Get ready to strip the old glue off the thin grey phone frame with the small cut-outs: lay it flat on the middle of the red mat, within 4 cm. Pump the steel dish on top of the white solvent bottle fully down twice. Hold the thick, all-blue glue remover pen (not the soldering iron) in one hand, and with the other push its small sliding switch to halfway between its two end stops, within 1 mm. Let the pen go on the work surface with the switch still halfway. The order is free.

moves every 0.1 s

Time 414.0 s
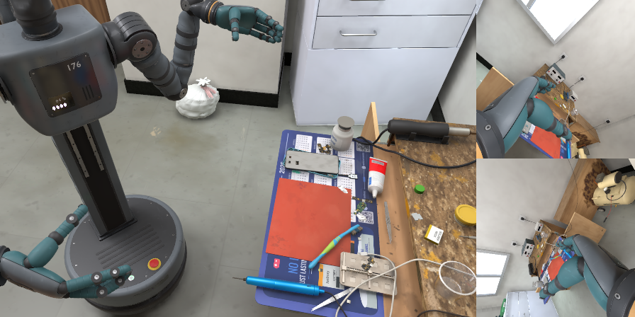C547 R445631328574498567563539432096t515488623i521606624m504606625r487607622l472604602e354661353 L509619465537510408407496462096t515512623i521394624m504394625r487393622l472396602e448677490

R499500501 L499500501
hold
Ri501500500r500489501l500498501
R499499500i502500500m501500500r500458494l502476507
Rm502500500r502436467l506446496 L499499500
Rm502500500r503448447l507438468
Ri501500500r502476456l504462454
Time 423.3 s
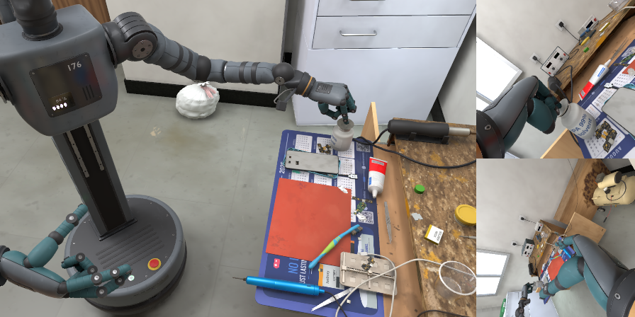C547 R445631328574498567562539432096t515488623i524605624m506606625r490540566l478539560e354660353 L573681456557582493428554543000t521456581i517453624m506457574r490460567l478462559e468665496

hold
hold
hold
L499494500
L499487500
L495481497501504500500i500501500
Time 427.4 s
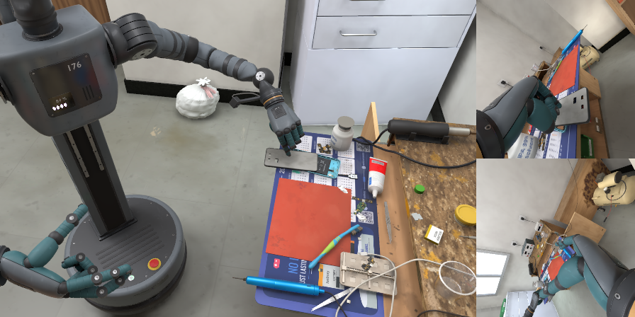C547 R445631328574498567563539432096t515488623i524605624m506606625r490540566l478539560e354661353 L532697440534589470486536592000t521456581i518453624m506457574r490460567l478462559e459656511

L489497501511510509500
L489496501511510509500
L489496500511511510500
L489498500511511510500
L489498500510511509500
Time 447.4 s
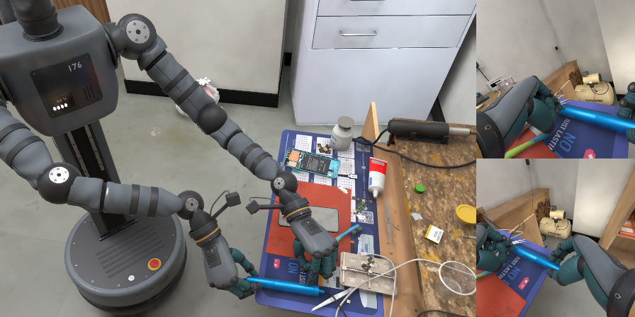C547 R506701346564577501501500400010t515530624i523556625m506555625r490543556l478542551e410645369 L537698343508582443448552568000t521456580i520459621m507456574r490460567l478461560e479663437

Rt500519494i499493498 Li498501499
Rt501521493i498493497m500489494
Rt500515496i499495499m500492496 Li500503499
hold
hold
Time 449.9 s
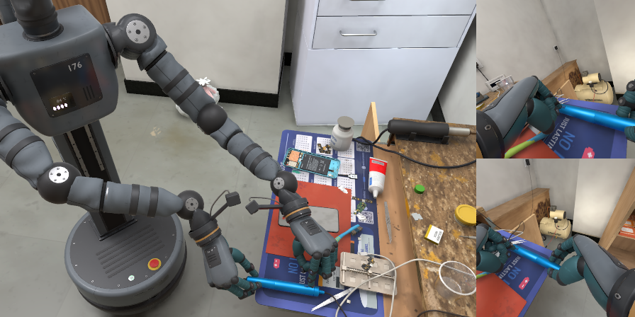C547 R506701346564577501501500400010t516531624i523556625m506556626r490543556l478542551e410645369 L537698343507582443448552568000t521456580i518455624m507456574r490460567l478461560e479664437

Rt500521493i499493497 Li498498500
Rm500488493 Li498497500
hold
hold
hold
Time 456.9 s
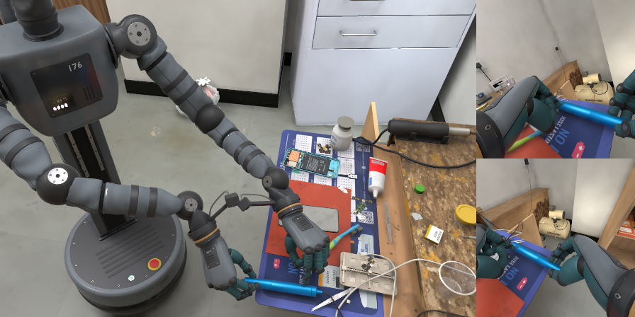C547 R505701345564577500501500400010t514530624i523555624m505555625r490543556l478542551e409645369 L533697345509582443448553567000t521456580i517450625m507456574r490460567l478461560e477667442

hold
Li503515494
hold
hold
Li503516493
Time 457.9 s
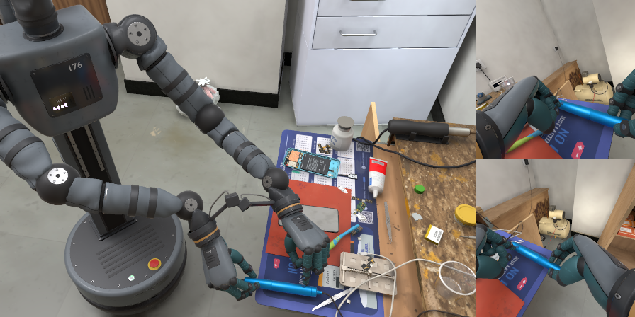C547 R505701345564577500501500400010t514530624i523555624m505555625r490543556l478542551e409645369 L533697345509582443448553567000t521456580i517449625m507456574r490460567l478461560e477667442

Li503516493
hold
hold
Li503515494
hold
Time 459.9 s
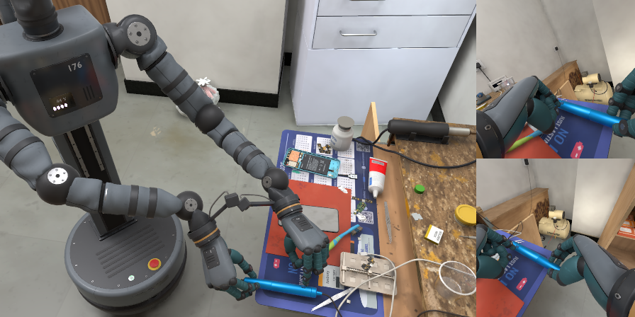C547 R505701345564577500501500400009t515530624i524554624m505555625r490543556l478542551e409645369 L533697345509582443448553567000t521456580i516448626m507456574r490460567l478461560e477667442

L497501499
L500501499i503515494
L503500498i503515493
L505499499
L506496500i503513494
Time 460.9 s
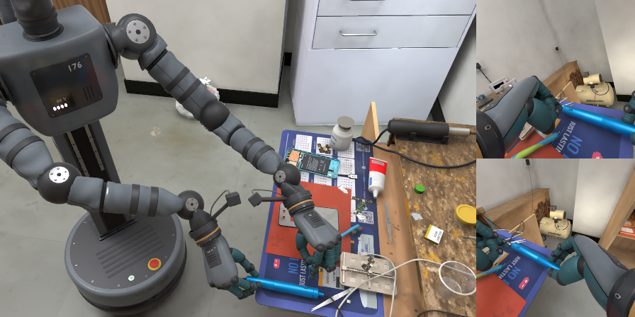C547 R506701346564577501501500400009t516531624i524555625m505555625r490543556l478542551e410645369 L538693345507582443448552568000t521457580i518458622m507456574r490460567l478461560e481663440

Li499494502
Li499498501
Rt500521493
Li500498501
Li500498501
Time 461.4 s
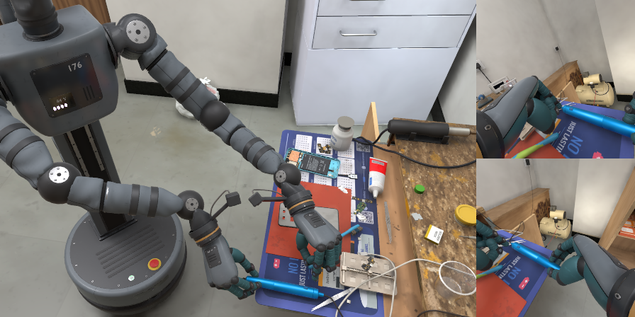C547 R506701346564577501502500400009t516531624i523555625m505555625r490543556l478542551e410645369 L538693345507582443448552568000t521456580i517454624m507456574r490460567l478461560e481663440

L498499500
hold
hold
Rt499521493 L498498500
hold
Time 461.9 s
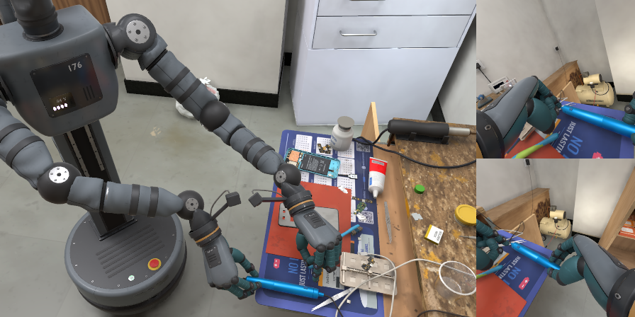C547 R506701346564577501501500400009t516531624i523555625m505555625r490543556l478542551e410645369 L538693345507582443448552568000t521456580i518452625m507456574r490460567l478461560e481663439

hold
hold
hold
hold
hold
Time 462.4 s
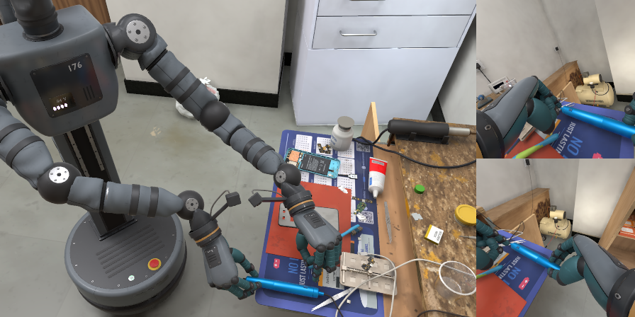C547 R506701346564577501501500400009t515531624i523555625m505555625r490543556l478542551e410645369 L538693344507582443448552568000t521456580i518452625m507456574r490460567l478461560e481663439

hold
hold
hold
hold
hold
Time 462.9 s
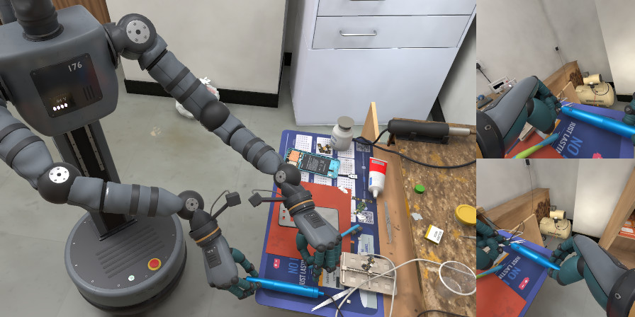C547 R506701346564577501501500400009t515531624i523555625m505555625r490543556l478542551e410645369 L538693344507582443448552568000t521456580i518452625m507456574r490460567l478461560e481663439

Rt499522492
hold
hold
hold
hold
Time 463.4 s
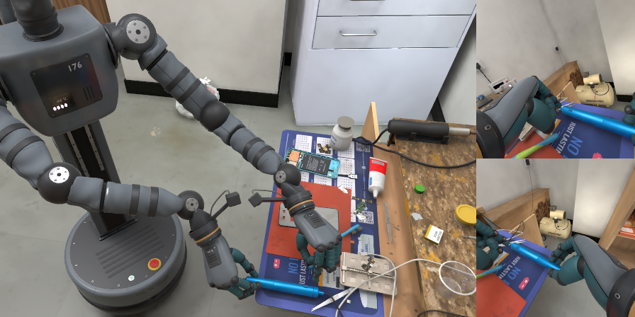C547 R506701346564577501501500400009t515531624i523555625m505555625r490543556l478542551e410645369 L538693345507582443448552568000t521456580i518452625m507456574r490460567l478461560e481663439

hold
hold
hold
hold
hold
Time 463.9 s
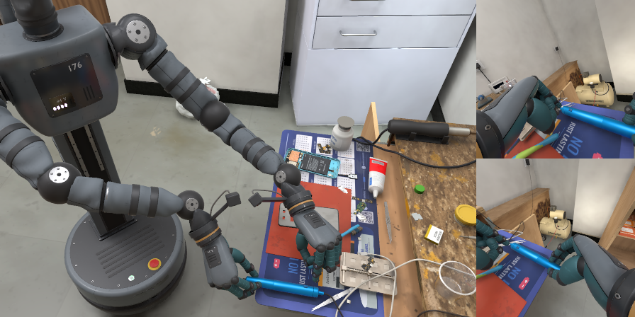C547 R506701346564577501501500400009t515531624i523555625m505555625r490543556l478542551e410645369 L538693345507582443448552568000t521456580i518452625m507456574r490460567l478461560e481663439

hold
Rt498521492
hold
hold
hold
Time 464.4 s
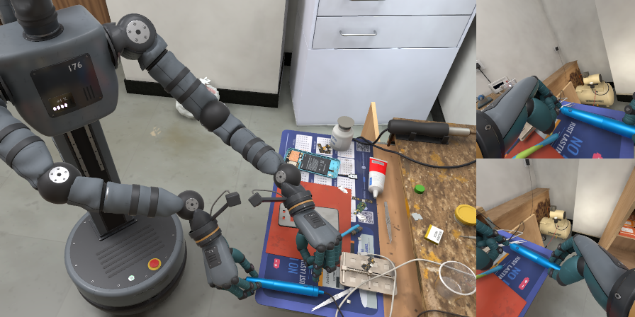C547 R506701346564577501501500400009t515531624i523555625m505555625r490543556l478542551e410645369 L538693344507582443448552568000t521456580i518452625m507456574r490460567l478461560e481663439

hold
hold
hold
hold
hold
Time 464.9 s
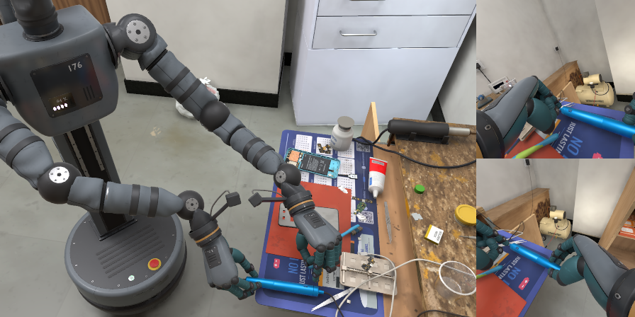C547 R506701346564577501501500400009t515531624i523555625m505555625r490543556l478542551e410645369 L538693344507582443448552568000t521456580i518452625m507456574r490460567l478461560e481663439

hold
hold
hold
hold
hold
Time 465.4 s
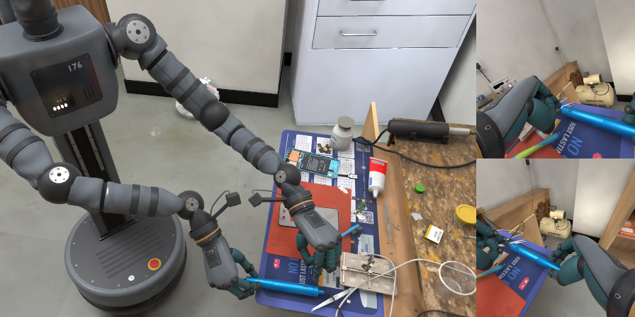C547 R506701346564577501501500400009t515531624i523555625m505555625r490543556l478542551e410645369 L538693345507582443448552568000t521456580i518452625m507456574r490460567l478461560e481663439

hold
hold
hold
hold
hold
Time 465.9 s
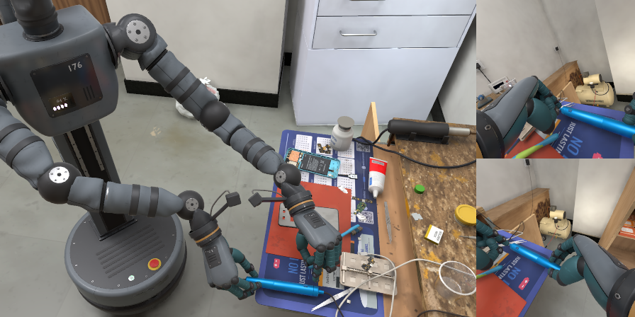C547 R506701346564577501501500400009t515531624i523555625m505555625r490543556l478542551e410645369 L538693345507582443448552568000t521456580i518452625m507456574r490460567l478461560e481663439

hold
hold
hold
hold
hold
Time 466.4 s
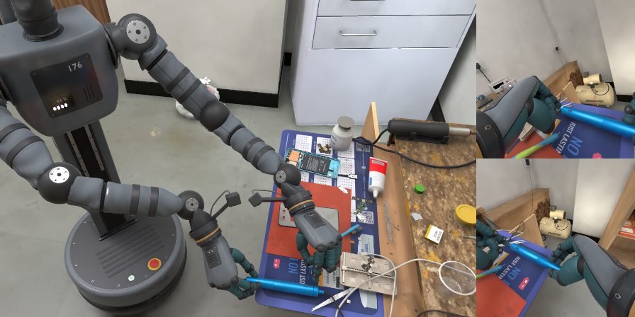C547 R506701346564577501501500400009t515531624i523555625m505555625r490543556l478542551e410645369 L538693344507582443448552568000t521456580i518452625m507456574r490460567l478461560e481663439

hold
hold
hold
hold
hold
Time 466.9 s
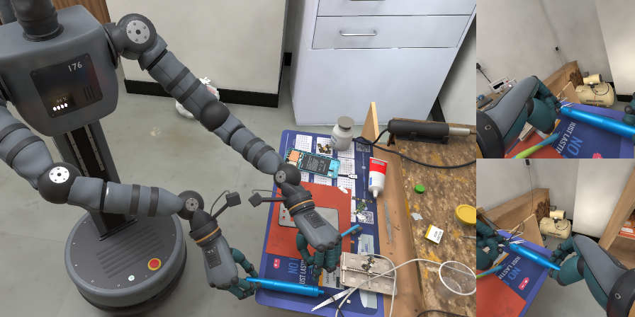C547 R506701346564577501501500400009t515531624i523555625m505555625r490543556l478542551e410645369 L538693344507582443448552568000t521456580i518452625m507456574r490460567l478461560e481663439

hold
hold
hold
hold
hold
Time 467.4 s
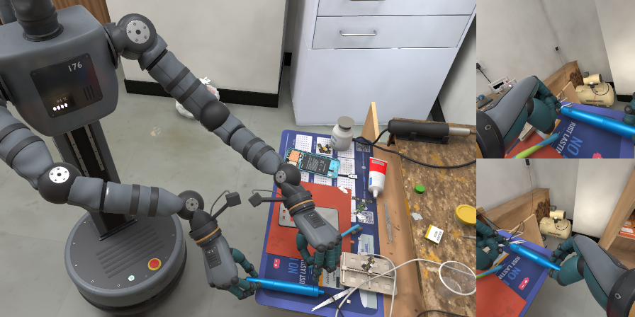C547 R506701346564577501501500400009t515531624i523555625m505555625r490543556l478542551e410645369 L538693344507582443448552568000t521456580i518452625m507456574r490460567l478461560e481663439

hold
hold
hold
hold
hold
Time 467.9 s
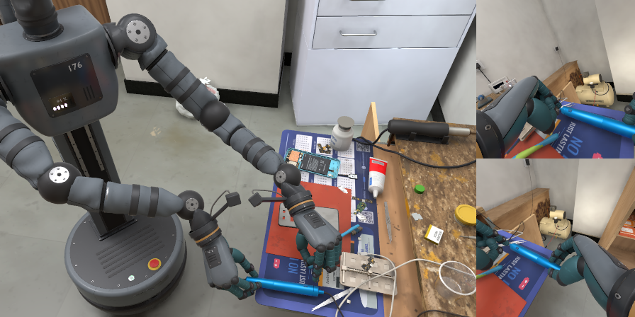C547 R506701346564577501501500400009t515531624i523555625m505555625r490543556l478542551e410645369 L538693344507582443448552568000t521456580i518452625m507456574r490460567l478461560e481663439

hold
L492500500500502500500
L486501500500504500500
L482503501500506500500
L482503500500506499500
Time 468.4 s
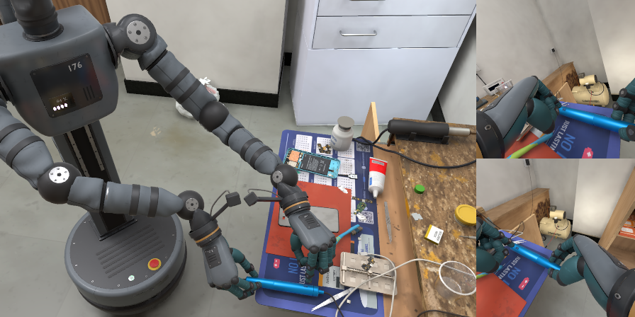C547 R506701346564577501501500400009t515531624i523555625m505555625r490543556l478542551e410645369 L534694344504582443452552571000t521456580i518452625m507456574r490460567l478461560e480664441

L486504499500505499500
L491505499500503500500
L495505499
L497504499
L498503500
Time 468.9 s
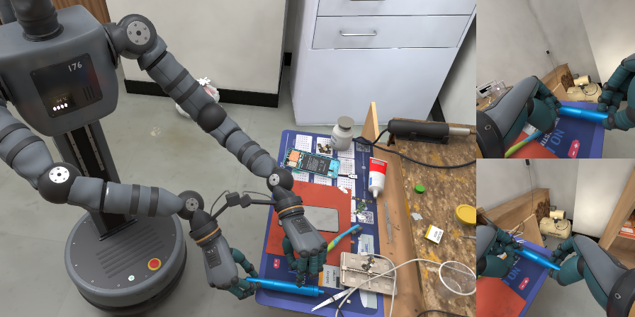C547 R506701346564577501501500400009t515531624i523555625m505555625r490543556l478542551e410645370 L530697343502582443456552573000t521456580i518452625m507456574r490460567l478461560e479666441

L499502500
hold
hold
Li499500500
hold
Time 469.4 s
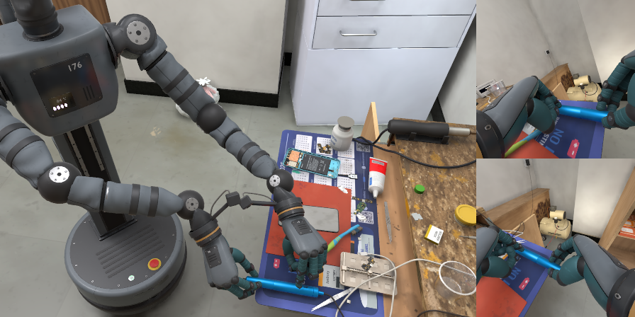C547 R506701346564577501501500400009t515531624i523555625m505555625r490543556l478542551e410645370 L530698343502582443456552573000t521456580i517452625m507456574r490460567l478461560e479665440

hold
hold
hold
hold
hold
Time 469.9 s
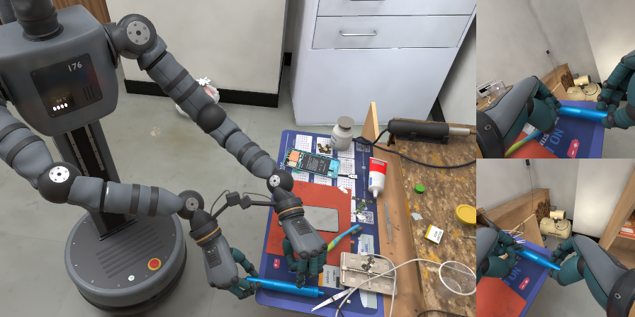C547 R506701346564577501501500400009t515531624i523555625m505555625r490543556l478542551e410645370 L530698343502582443456552573000t521456580i517452625m507456574r490460567l478461560e479665440

hold
hold
hold
hold
hold
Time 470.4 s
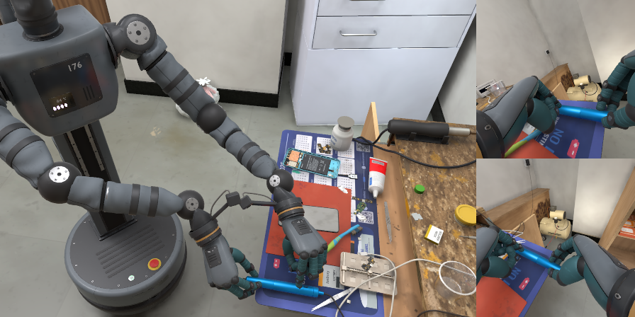C547 R506701346564577501501500400009t515531624i523555625m505555625r490543556l478542551e410645370 L530698343502582443456552573000t521456580i517452625m507456574r490460567l478461560e479665440

hold
hold
hold
Rt497521493
hold
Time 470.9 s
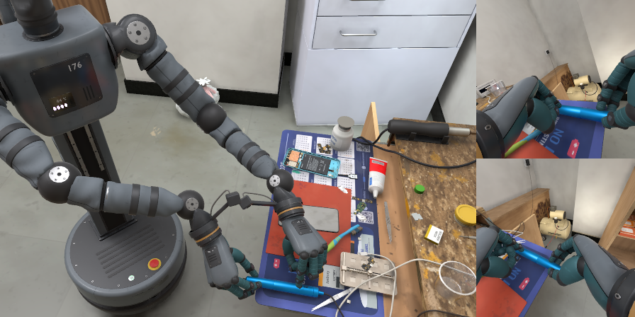C547 R506701346564577501501500400009t515531624i523555625m505555625r490543556l478542551e410645370 L530698343502582443456552573000t521456580i517452625m507456574r490460567l478461560e479665440

hold
hold
hold
hold
hold
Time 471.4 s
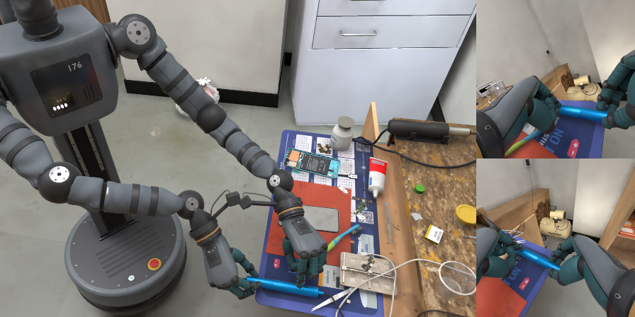C547 R506701346564577501501500400009t514531624i523555625m505555625r490543556l478542551e410645370 L530698343502582443456552573000t521456580i517452625m507456574r490460567l478461560e479665440

hold
hold
hold
hold
L500499501
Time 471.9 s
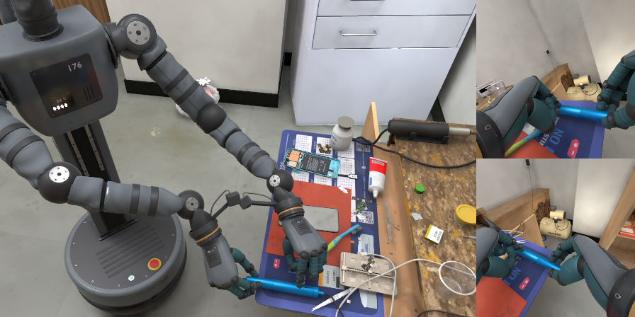C547 R506701346564577501501500400009t514531624i523555625m505555625r490543556l478542551e410645370 L530698343502582443456552573000t521456580i517452625m507456574r490460567l478461560e479665440

L501499500
L501499500i500499500
L501499500
L501499500
L500499500
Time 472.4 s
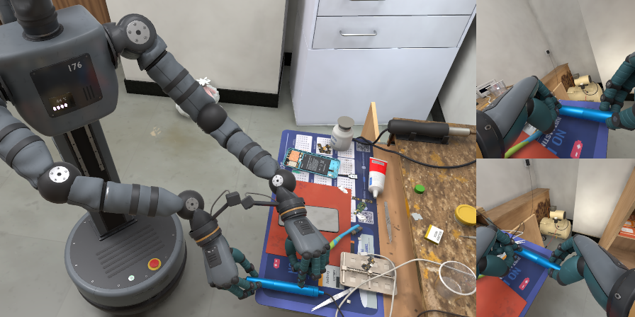C547 R506701346564577501501500400009t514531624i523555625m505555625r490543556l478542551e410645370 L531698343501582443456552573000t521456580i518454624m507456574r490460567l478461560e479664439

L500499500i499497501
hold
hold
Li499496501
hold
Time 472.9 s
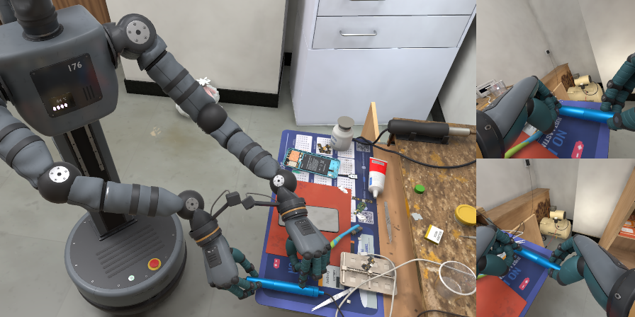C547 R506701346564577501501500400009t514531624i523555625m505555625r490543556l478542551e410645370 L532698343501582443456552573000t521456580i517453624m507456574r490460567l478461560e479664439

hold
Li499495501
hold
hold
Li499494502
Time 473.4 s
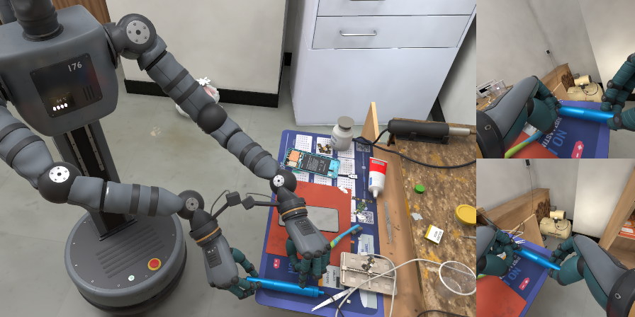C547 R506701346564577501501500400009t514531624i523555625m505555625r490543556l478542551e410645370 L532698343502582443456552573000t521456580i517453624m507456574r490460567l478461560e479664439

hold
hold
hold
L499499500i499498500
Li499499500
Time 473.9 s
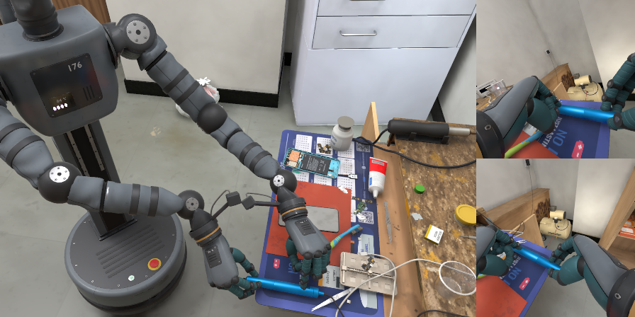C547 R506701346564577501501500400009t514531624i523555625m505555625r490543556l478542551e410645370 L532698343502582443456552573000t521456580i517450625m507456574r490460567l478461560e479664439

Li499498500
Li499500500
L499499500
hold
L499499501
Li499500500
Li500502499
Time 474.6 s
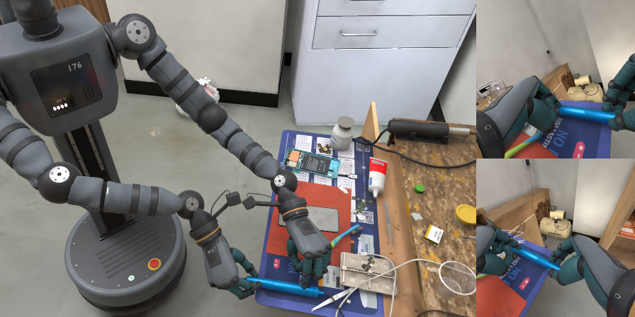C547 R506701346564577501501500400009t514531624i523555625m505555625r490543556l478542551e410645370 L532698343502582443456552573000t521456580i517451625m507456574r490460567l478461560e480664438

Li500503499
hold
Li500501500
hold
L498500501i500501500
Li500499500
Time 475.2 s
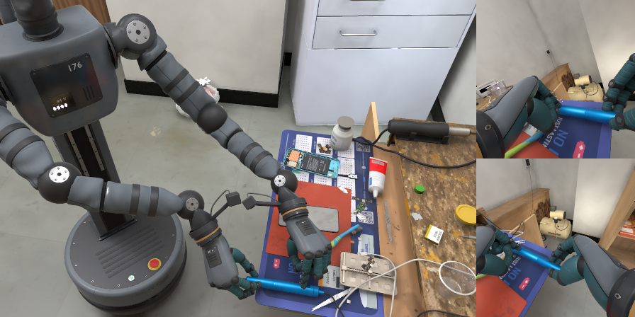C547 R506701346564577501501500400009t514531624i523555625m505555625r490543556l478542551e410645370 L532698343502582443456552573000t521456580i517452624m507456574r490460567l478461560e480664438

hold
hold
R498500501 L497498501i499498501
L497497502
R498499501 L499493502
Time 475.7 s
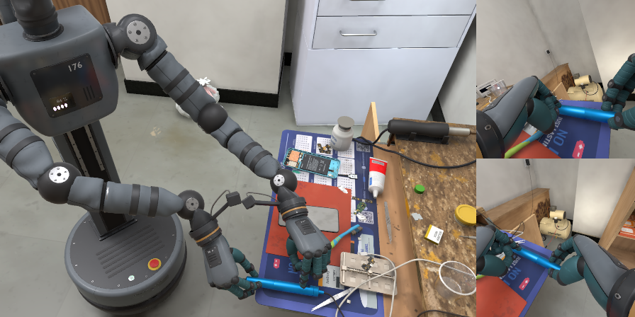C547 R506701346564577501501500400009t514531624i523555625m505556625r490543556l478542551e410645369 L532698343501582443456552573000t521456580i517451625m507456574r490460567l478461560e480664439

L502490502
L508491500
L512495498i500501500
L512498497
L509498498
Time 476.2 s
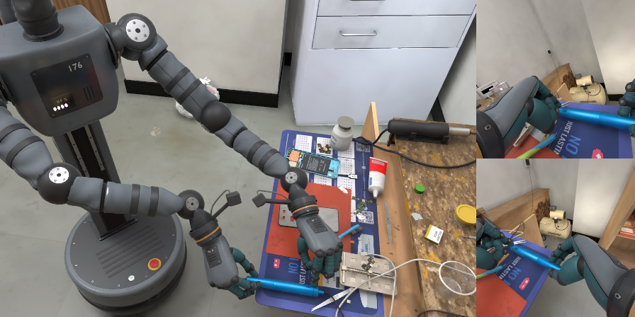C547 R506701346564577501501500400009t514531624i523555625m505556625r490543556l478542551e410645369 L538695343501582443456552573000t521456580i517452624m507456574r490460567l478461560e482660435

L503497499
hold
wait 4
L498498502
hold
hold
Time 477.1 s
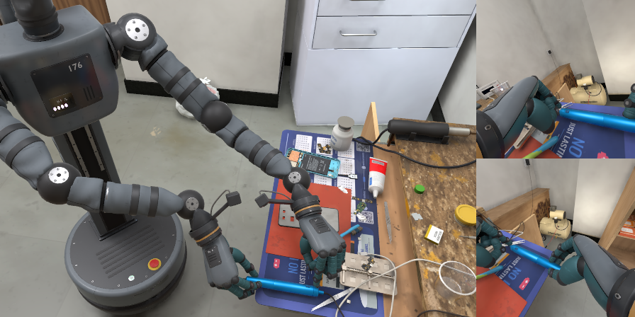C547 R506701346564577501501500400009t514531624i523555625m505556625r490543556l478542551e410645369 L539695342502582443456552573000t521456580i517453624m507456574r490460567l478461560e482658433

hold
L496501503
L495504504
L496504503
L496503501
L496502501
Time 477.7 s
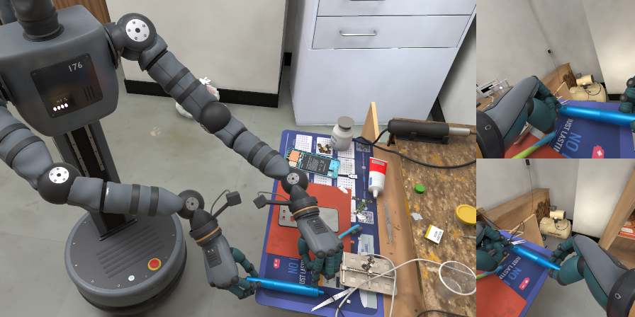C547 R506701346564577501501500400009t514531624i523555625m505556625r490543556l478542551e410645369 L538697343502582443456552573000t521456580i517453624m507456574r490460567l478461560e482659434

L496500501
Rt499521492 L496498501
L496499502
L496499502
L496498501
